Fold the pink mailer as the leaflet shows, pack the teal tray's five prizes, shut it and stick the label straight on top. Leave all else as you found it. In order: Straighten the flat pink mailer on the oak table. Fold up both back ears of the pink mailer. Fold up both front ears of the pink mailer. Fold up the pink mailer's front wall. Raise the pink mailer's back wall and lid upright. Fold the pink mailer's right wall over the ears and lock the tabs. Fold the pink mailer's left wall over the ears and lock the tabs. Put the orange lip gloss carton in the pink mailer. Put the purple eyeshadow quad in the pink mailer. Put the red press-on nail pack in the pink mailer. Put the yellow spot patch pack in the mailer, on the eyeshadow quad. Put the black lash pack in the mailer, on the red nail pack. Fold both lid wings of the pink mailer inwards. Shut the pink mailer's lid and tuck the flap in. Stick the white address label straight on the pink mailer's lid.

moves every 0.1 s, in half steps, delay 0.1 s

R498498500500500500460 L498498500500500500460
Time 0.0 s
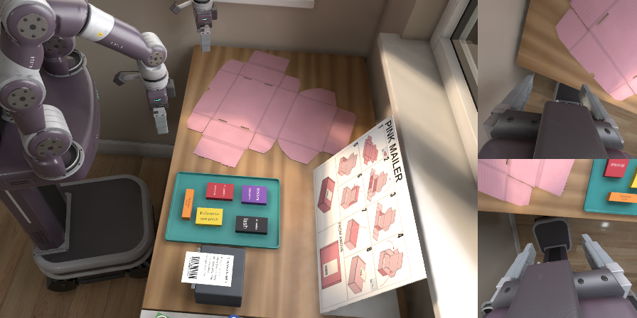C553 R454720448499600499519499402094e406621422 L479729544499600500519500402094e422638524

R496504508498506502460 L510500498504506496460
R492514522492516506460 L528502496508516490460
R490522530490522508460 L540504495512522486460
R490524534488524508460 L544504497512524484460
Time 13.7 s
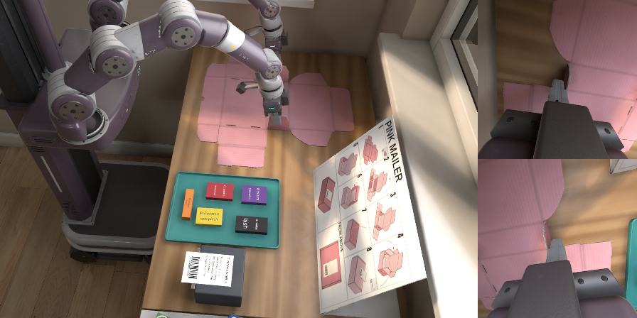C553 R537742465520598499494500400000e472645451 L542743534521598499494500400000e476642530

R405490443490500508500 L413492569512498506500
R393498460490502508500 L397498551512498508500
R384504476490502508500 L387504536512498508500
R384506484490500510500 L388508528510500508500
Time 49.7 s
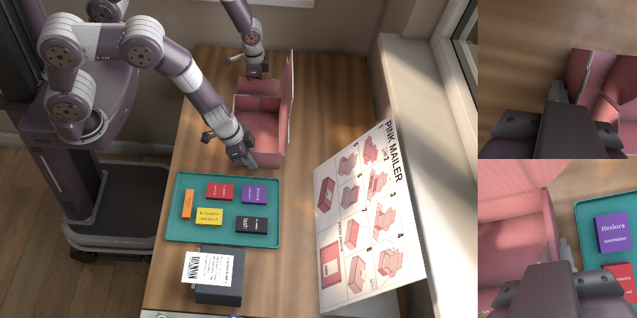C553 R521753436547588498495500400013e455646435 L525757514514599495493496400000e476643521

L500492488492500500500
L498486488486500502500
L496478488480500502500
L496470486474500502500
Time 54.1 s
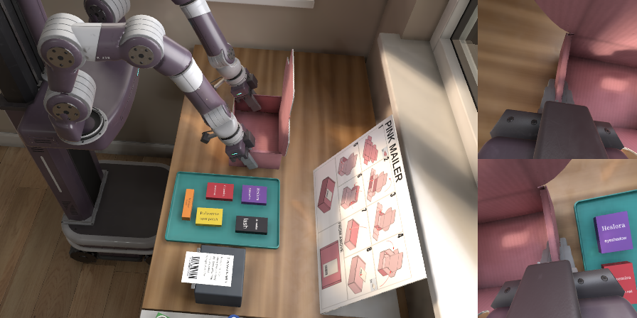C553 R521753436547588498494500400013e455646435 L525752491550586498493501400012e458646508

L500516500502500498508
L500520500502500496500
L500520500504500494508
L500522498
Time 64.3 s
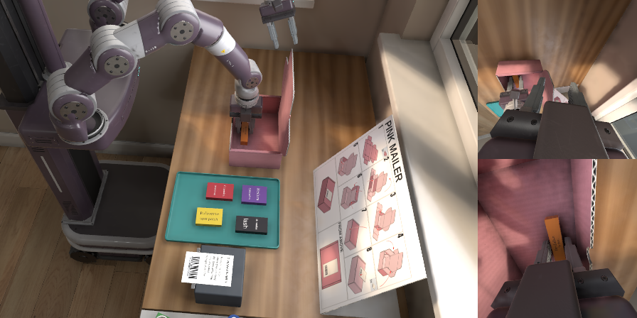C553 R514754469500600500400500504030e471644454 L544705511532589467593464494048e463623528

R502422500500500486500
R502410498498494480500
R504412492496488480540
R504426472494470488540
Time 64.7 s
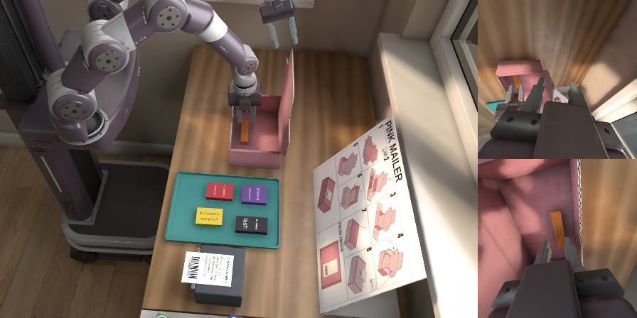C553 R515740468510600500401510503030e463633452 L544705511532589467593464494048e463623528

R507444448492452494540
R507472426490442500512
R505494414490442500500
R505506410490442500500
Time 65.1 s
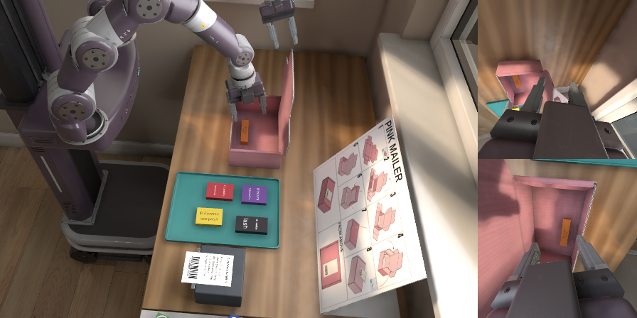C553 R516728459516599500405515473075e457625446 L544705511532589467593464494048e463623528

R505508410488442500500
R505508410488442500500
R505508412488442500500
R507508410488442500500
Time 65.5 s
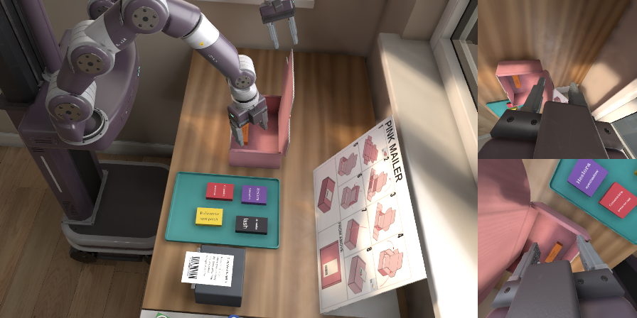C553 R518730439516599500428512431075e459625434 L544705511532589467593464494048e463623528

R507508412488442502500
R505516414490442504500
R505526416490440506500
R503542424492442510500
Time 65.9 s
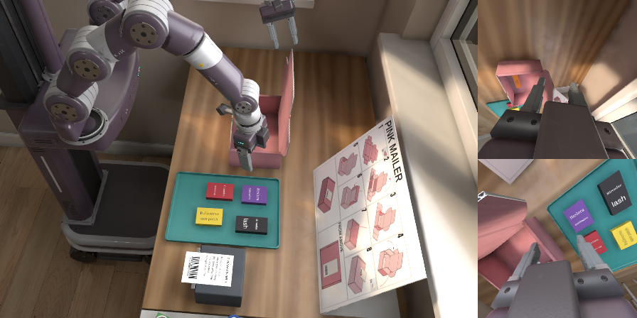C553 R520732423515599500458506409075e461628427 L544705511532589467593464494048e463623528

R501548434492446512500
R499538456494466508500
R498522476498486504500
R498508492
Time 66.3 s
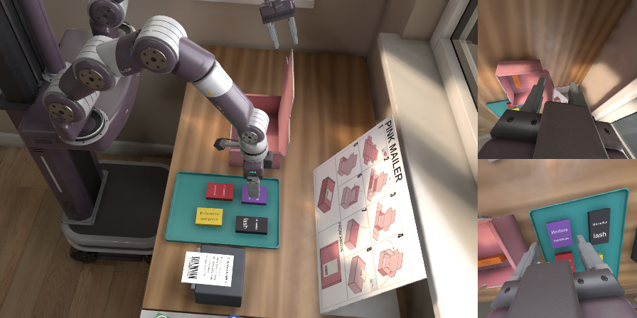C553 R520741409508600500493501400075e467635419 L544705511532589467593464494048e463623528

hold
R498498500498500500500
hold
hold
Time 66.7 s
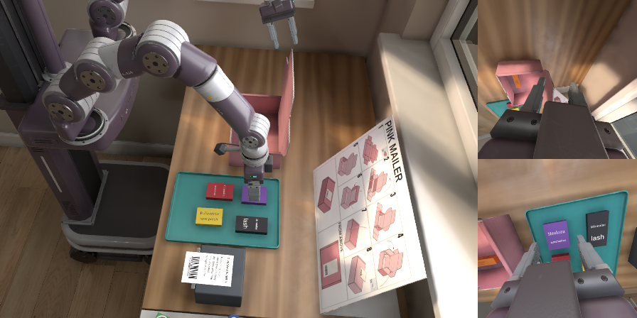C553 R520742408507600500494500400075e468636419 L544705511532589467593464494048e463623528

hold
hold
hold
R498498502
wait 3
R496538500500500508500
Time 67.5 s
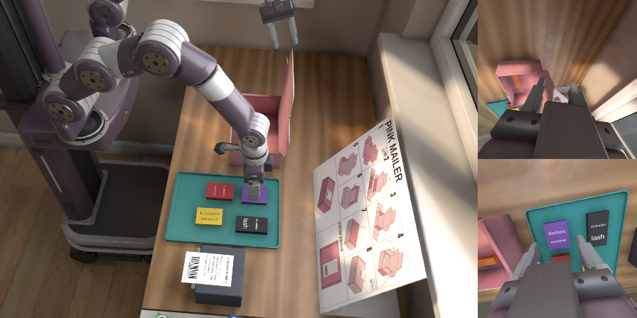C553 R520742408507600500494500400075e468636419 L544705511532589467593464494048e463623528

R494574502502500514500
R494570502
R498536502500500504460
R498510500498500500460
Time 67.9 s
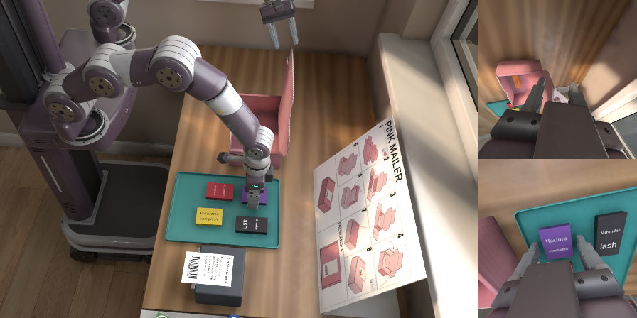C553 R520754409500600500494500400066e474646418 L544705511532589467593464494048e463623528

R496502500500500500460
R496500502500500500490
R498496500500500500490
R498484500500500498490
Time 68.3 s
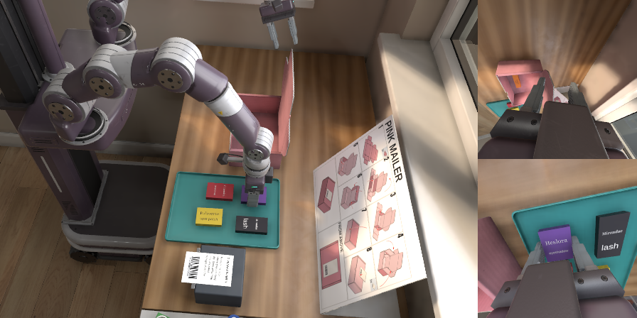C553 R520754409499600500494500400054e474646418 L544705511532589467593464494048e463623528

R500464502
R504428510500500488500
R508400522498500480500
R509408556498500480500
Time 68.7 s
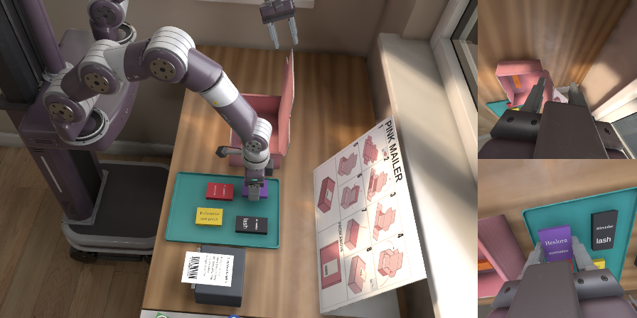C553 R520744410506600500494500400054e471640419 L544705511532589467593464494048e463623528

R513434592500498486500
R516458614500498492500
R516470620
R514478624502500498500
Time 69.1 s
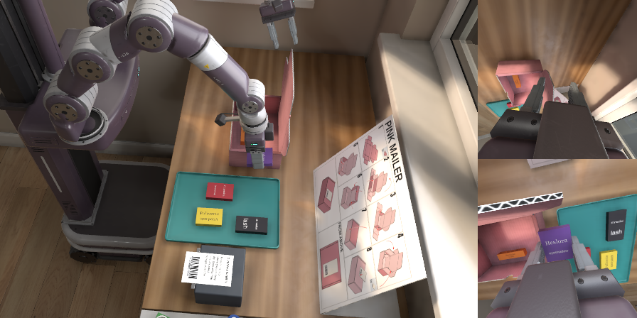C553 R524731432515599498494499400054e463629432 L544705511532589467593464494048e463623528

R512482624502498498500
R510492626
R512502624
R514512626
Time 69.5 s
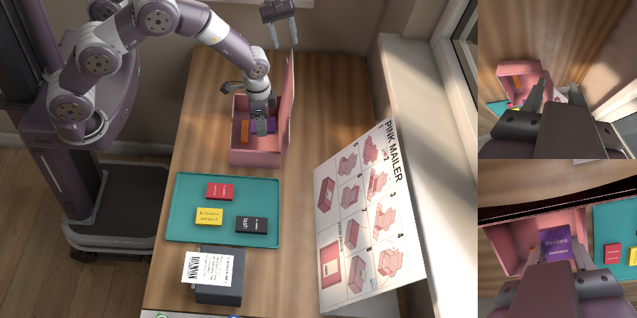C553 R526729454515599498495499400054e463630442 L544705511532589467593464494048e463623528

R512516618502498500500
R507512584
R503504542
R500500514
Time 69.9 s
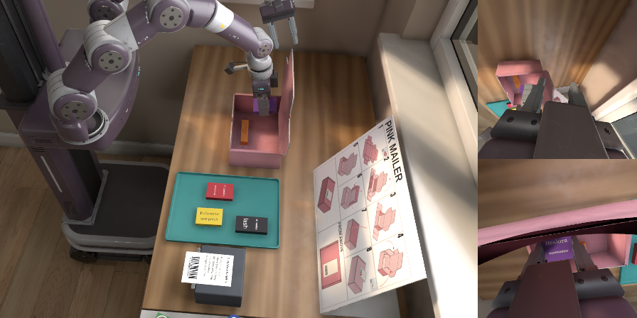C553 R528732475515599499496499400054e466637455 L544705511532589467593464494048e463623528

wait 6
R498498498
hold
hold
hold
R496538498502500510500
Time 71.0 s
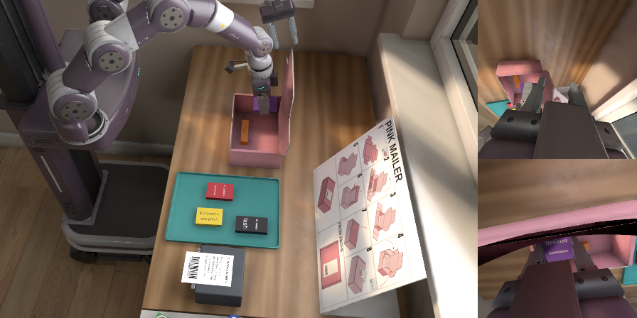C553 R528732475515599499496500400054e466637455 L544705511532589467593464494048e463623528

R494578498502500520500
R494600498502500522500
R494592500502500516500
R494564498502500508500
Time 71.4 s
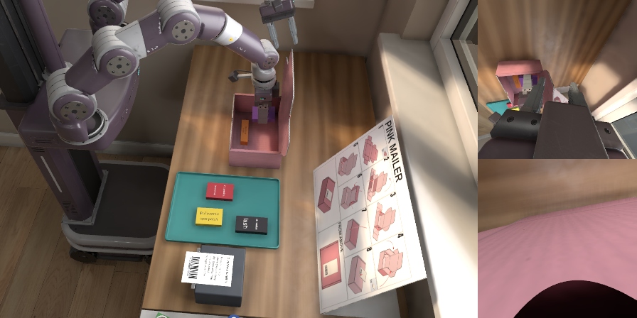C553 R528745475504600500496500400054e473647456 L544705511532589467593464494048e463623528

R494532498500500502500
R496510498
R498500500500500500510
R500486500500500500509
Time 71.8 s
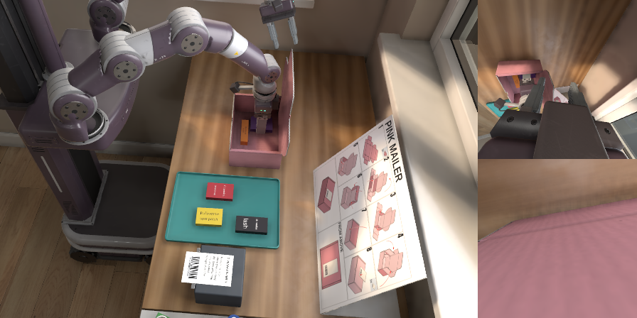C553 R527754475500600500496500400054e476654457 L544705511532589467593464494048e463623528

R500468500500500498500
R502428500500500488500
R502394496500500478500
R492384476498500478500
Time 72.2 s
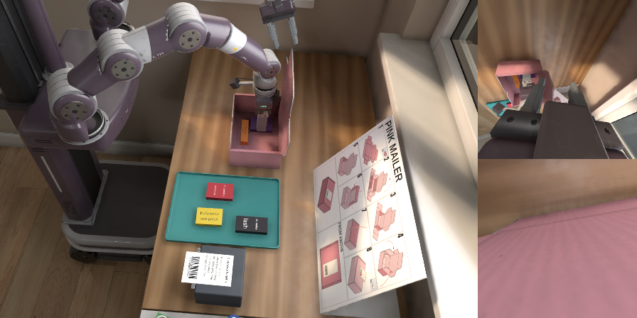C553 R528748475503600500496500400063e473649456 L544705511532589467593464494048e463623528

R479398452498500484507
R463442421498502492500
R451482397e467448448
R444504383e475460442
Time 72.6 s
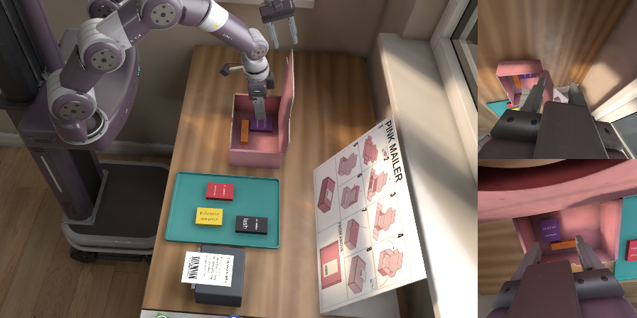C553 R523728463516599500495500400070e460628446 L544705511532589467593464494048e463623528

R440508379e477464442 Le504500500
R438510381500502502500
R440510383
R440514381498502502500
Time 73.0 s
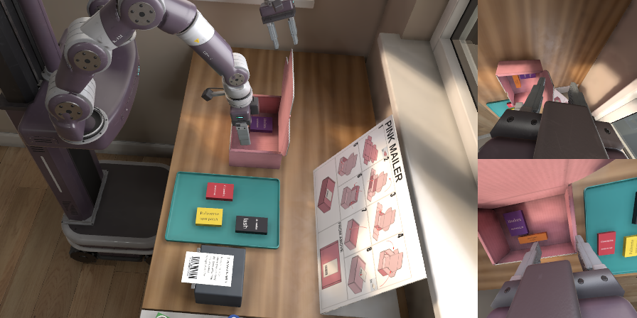C553 R512730442516599500495501400070e456623437 L544705511532589467593464494048e463623528

R440520383498502504500
R444540391498502510500
R447558405498502516500
R463550437498500514500
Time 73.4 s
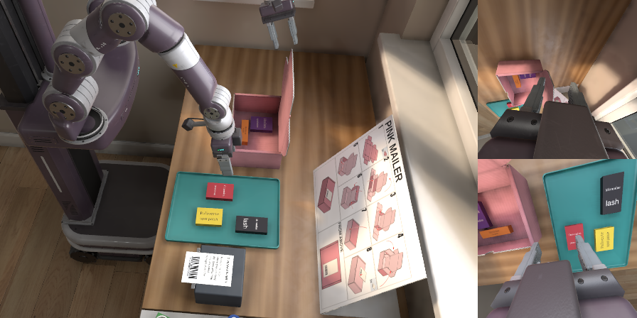C553 R501735419513599501494502400070e453622425 L544705511532589467593464494048e463623528

R480528470498500508500
R492510490
hold
hold
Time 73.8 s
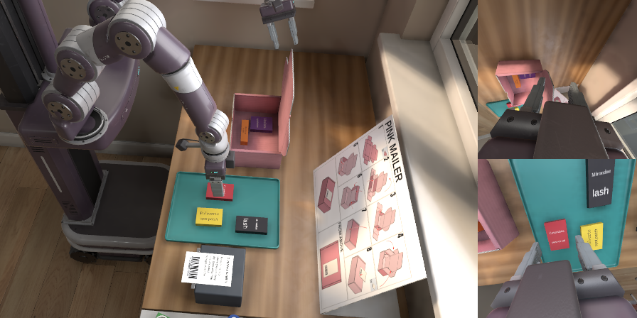C553 R496742411507600500494501400070e457626419 L544705511532589467593464494048e463623528

hold
R494540498500500508500
R490574498500500514500
R492566500
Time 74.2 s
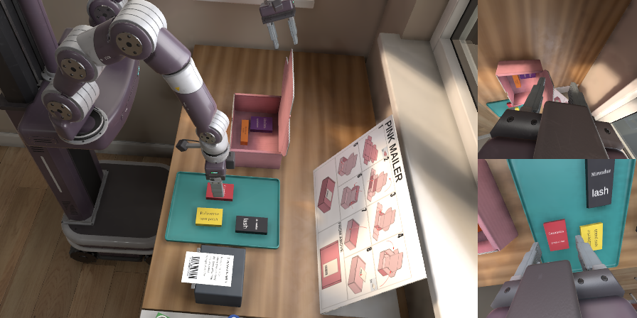C553 R496745410505600500494500400070e459628419 L544705511532589467593464494048e463623528

R498534500500500502460
R498510500500500500460
R496502500500500500460
R496502500500500500490
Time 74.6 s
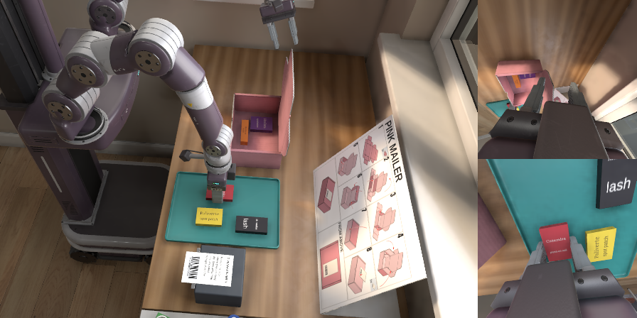C553 R495754410500600500494500400048e465635417 L544705511532589467593464494048e463623528

R496500500500500500490
R498488500500500500490
R498468502500500498500
R506428508500500488500
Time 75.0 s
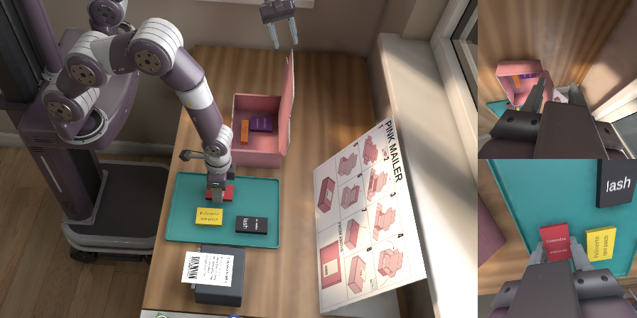C553 R495753410500600500494500400048e465634417 L544705511532589467593464494048e463623528

R518398518498498480500
R537402545498498478500
R555426573500498484500
R569452591
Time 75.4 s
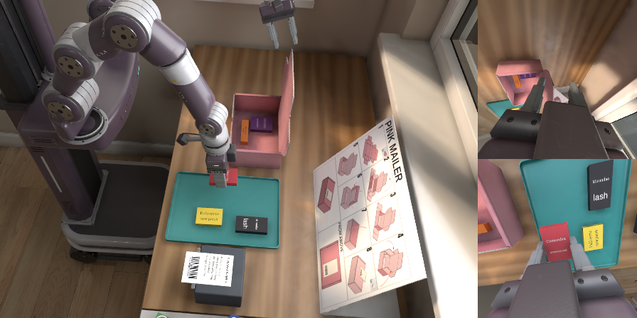C553 R499737414512599499494500400048e454623423 L544704511532589467593464494048e463623528

R575468599
R575486603502498498500
R573498605
R573508605
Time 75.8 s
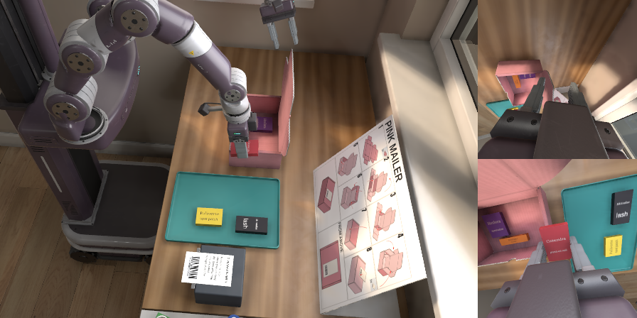C553 R514730434514599499495499400048e457623433 L544705511532589467593464494048e463623528

R569514597
R547510569
R523504536
R508500514
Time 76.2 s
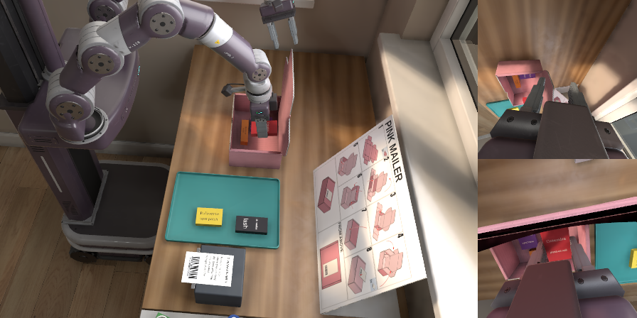C553 R527732452515599498495499400048e465632443 L544705511532589467593464494048e463623528

hold
hold
hold
R496538500502500510500
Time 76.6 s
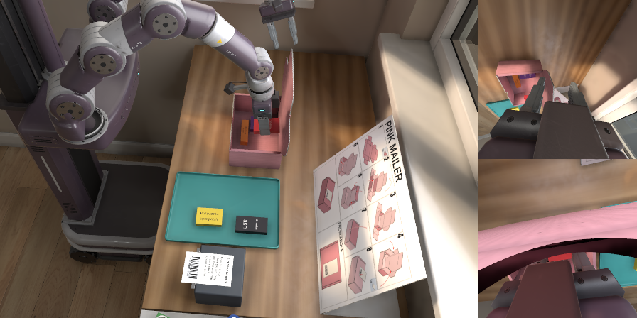C553 R528732454515599499495500400048e466633444 L544705511532589467593464494048e463623528

R492578500502500520500
R492598498502500522500
R494592498502500516500
R494564498500500508500
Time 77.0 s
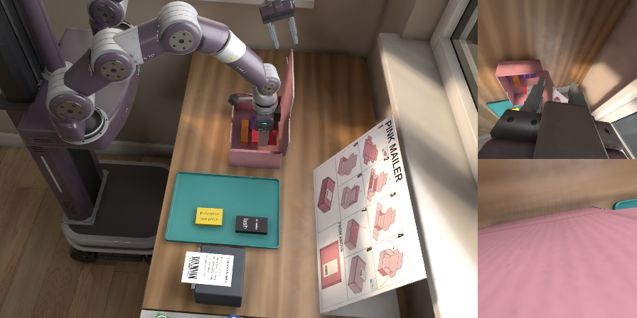C553 R527748454502600500495500400048e473643444 L544705511532589467593464494048e463623528

R496532500500500502500
R498510500
R498500500500500500510
R498490500500500500509
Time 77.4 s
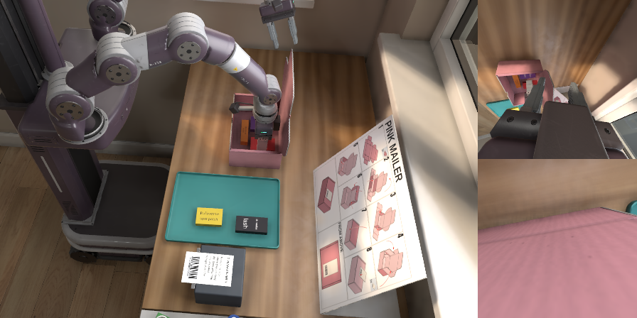C553 R527754454500600500495500400048e477650445 L544705511532589467593464494048e463623528

R500470500500500498500
R502426500500500488500
R502390496500500478500
R490382476498500478500
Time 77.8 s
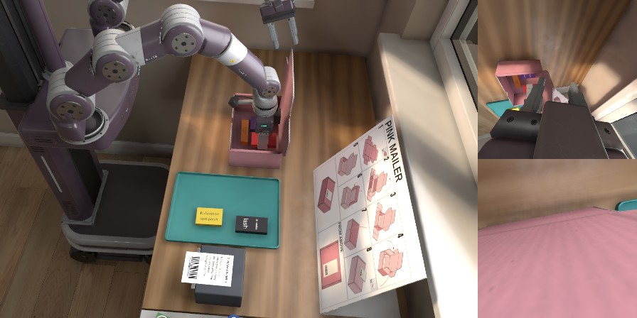C553 R528741454508600500495500400057e471639444 L544705511532589467593464494048e463623528

R473400450498500484518
R453444419
R439484397500500498500
R432506385
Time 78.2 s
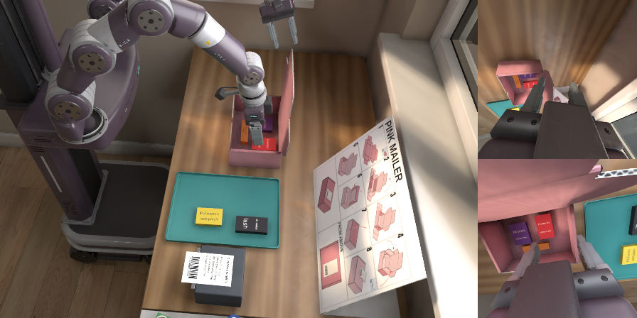C553 R521728442516599500496501400075e461627438 L544705511532589467593464494048e463623528

R428508383
R428508383498500502500
R428510385
R428514383
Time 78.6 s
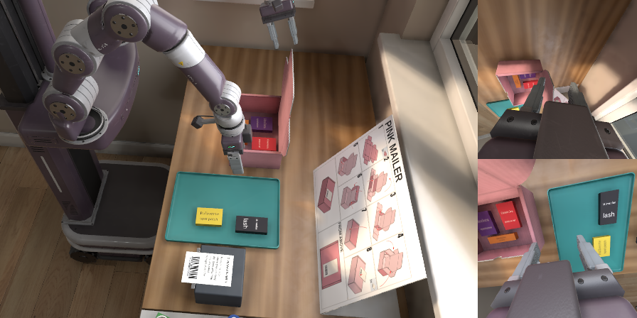C553 R505730416516599501496501400075e452621423 L544705511532589467593464494048e463623528

R428520385498500504500
R431542393498500510500
R437560407498502516500
R457550439498502514500
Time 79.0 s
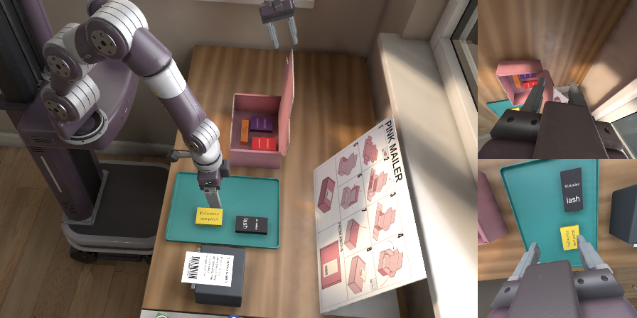C553 R493737396512599501496502400075e449622414 L544705511532589467593464494048e463623528

R476528470498500508500
R490510490498500504500
hold
hold
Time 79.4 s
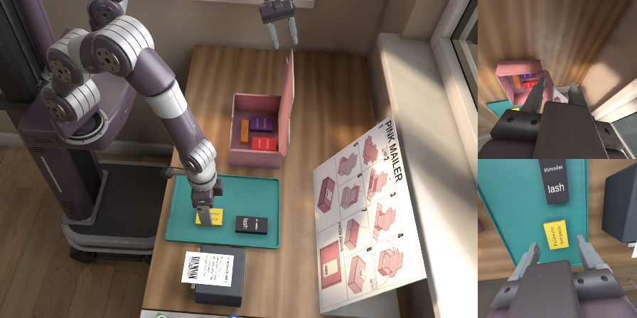C553 R489742390507600501496501400075e452627407 L544705511532589467593464494048e463623528

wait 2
R498498502
hold
R498498504
R498498502
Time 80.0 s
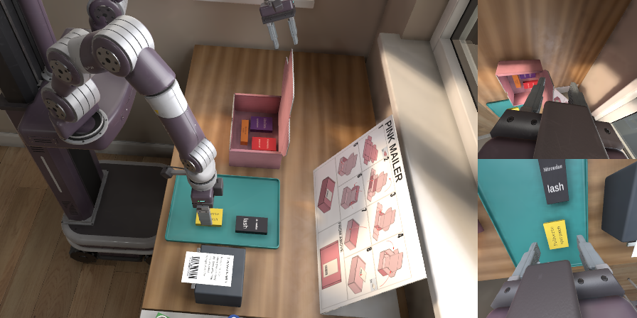C553 R489742390507600500496501400075e452627408 L544705511532589467593464494048e463623528

hold
hold
R498538504500500508500e534526488 Le502504500
R496574506500498514500
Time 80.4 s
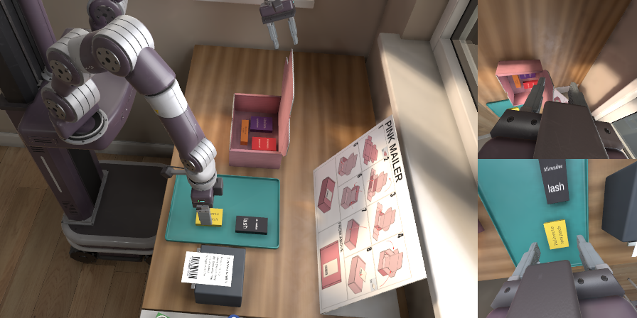C553 R489743390506600500495500400075e452627408 L544705511532589467593464494048e463623528

R496570504
R498534500500500502460
R496510500500502500460
R496500502500500500460
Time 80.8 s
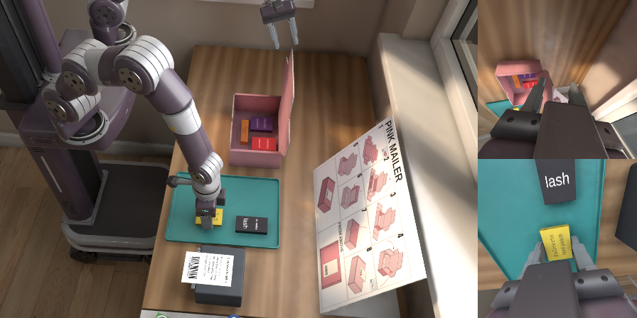C553 R489754391500600500496500400048e461635405 L544705511532589467593464494048e463623528

R498500502500500500490
R500498500500500500490
R498486500500500500490
R500466502500500498500
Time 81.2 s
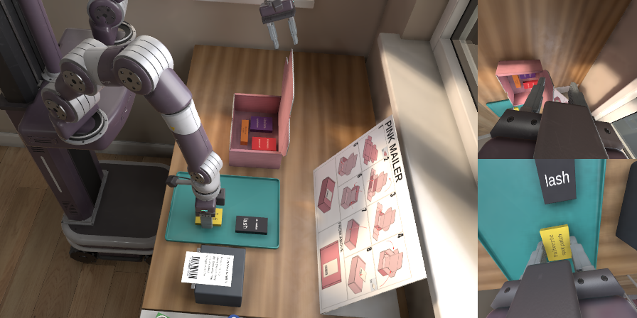C553 R489754391500600500496500400048e461635405 L544705511532589467593464494048e463623528

R506428508498500488500
R514400520498500480500
R527410552500500480500
R541442587500500488500
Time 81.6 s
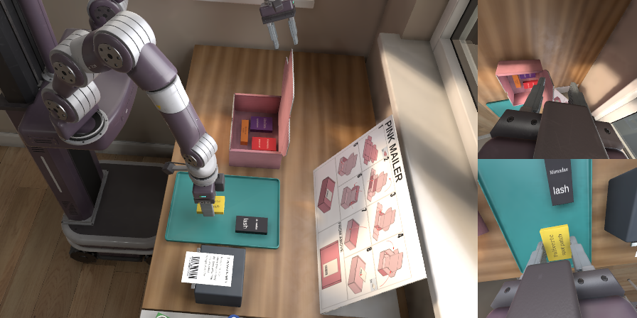C553 R491739394510600499496500400048e453625409 L544705511532589467593464494048e463623528

R551468607500500492500
R554478615502500494500
R552484615
R550484617
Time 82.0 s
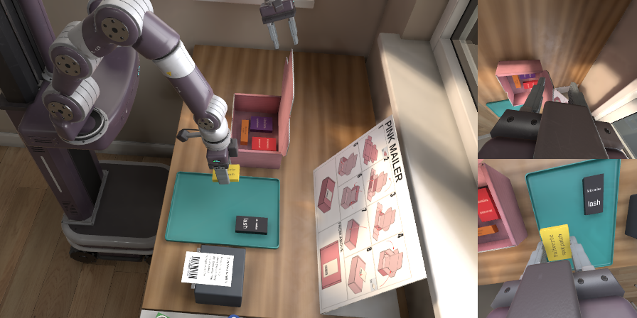C553 R501733415515599498495499400048e451620422 L544705511532589467593464494048e463623528

R550484617504498498500
R550484617
R550488615
R550492615
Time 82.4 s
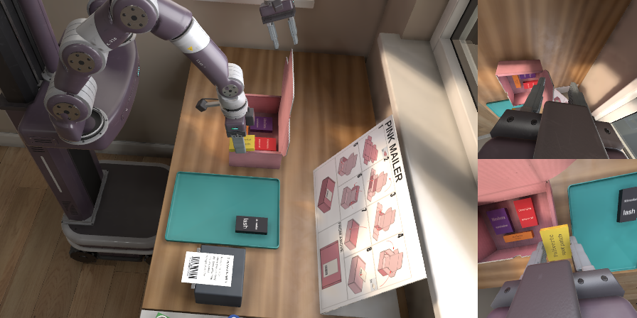C553 R513729441515599499496499400048e456623437 L544705511532589467593464494048e463623528

R550500617
R550506617
R550512615
R546514609
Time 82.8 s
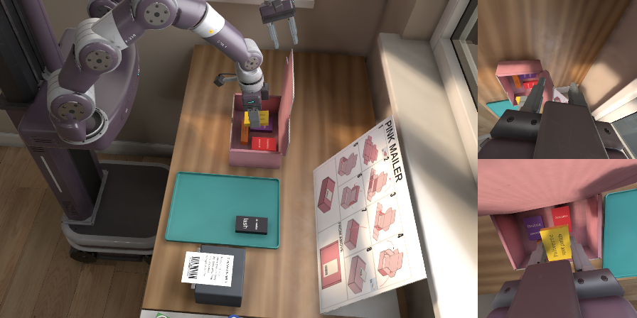C553 R524730464515599499496499400048e463631449 L544705511532589467593464494048e463623528

R531512576
R515506540
R504500514
R500498504
